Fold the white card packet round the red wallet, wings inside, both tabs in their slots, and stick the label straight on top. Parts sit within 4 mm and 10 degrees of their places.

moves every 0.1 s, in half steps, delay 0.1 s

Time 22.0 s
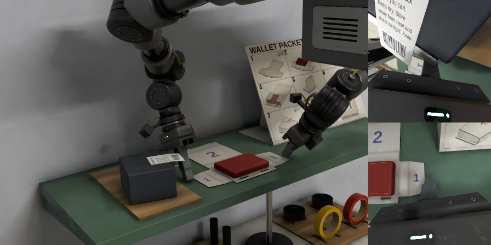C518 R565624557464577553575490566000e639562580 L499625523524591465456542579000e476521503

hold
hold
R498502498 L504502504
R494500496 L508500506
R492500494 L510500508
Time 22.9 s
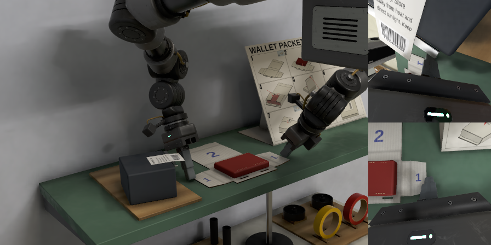C518 R564624557465577553574489566000e639563578 L500625525523591465455542579000e477521504

R492500496
hold
hold
R494496496 L506496504
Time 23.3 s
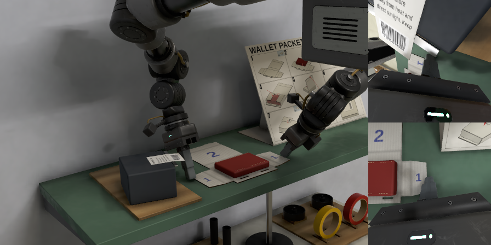C518 R564624557465577553574488566000e639564578 L500625525523591465455542579000e477521504

R494490496 L506490504
R494486496 L506486504
R494484496 L508484504
R494484494 L508484504
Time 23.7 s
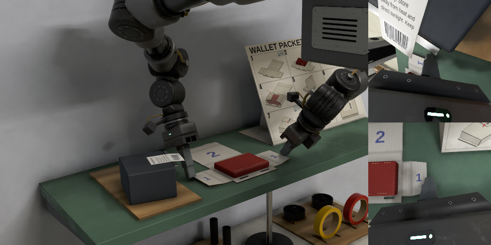C518 R564623557465577553574489566000e640564578 L500623525523591465455542579000e476519504

R492482494 L508482504
R490482494 L508482504
R490480494 L510482506
R490480494 L512482506
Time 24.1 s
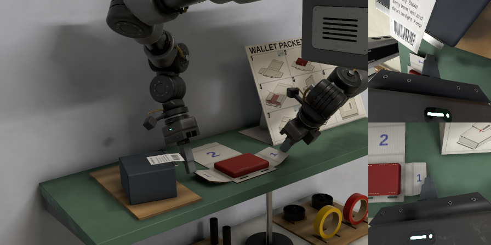C518 R563620556465577553574489566000e641566576 L501620525523591465455542579000e475517503

R488482494 L512480508
R488482494 L514482508
R488482492 L514482508
R486484492 L514484508
